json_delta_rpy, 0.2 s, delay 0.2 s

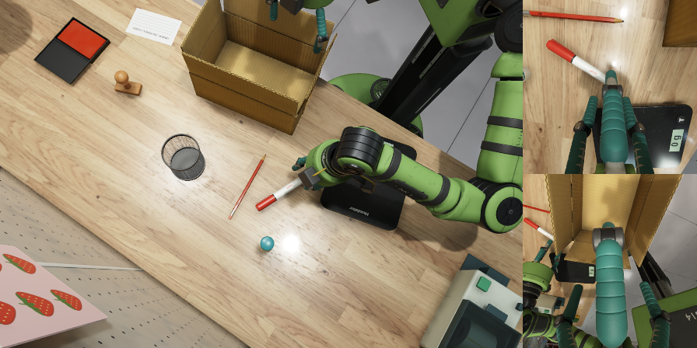R 410 53 280, 0 0 -100, 0 -100 0, 102. L 459 271 67, 21 -16 -96, -27 -96 10, 43. Camera 633 440 897, -9 -23 -97, -95 32 1

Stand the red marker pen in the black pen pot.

{"left": {"position": {"x": 1.4, "y": -0.4, "z": -14.9}, "rotation": {"roll": 0.0, "pitch": 0.0, "yaw": -0.2}}}
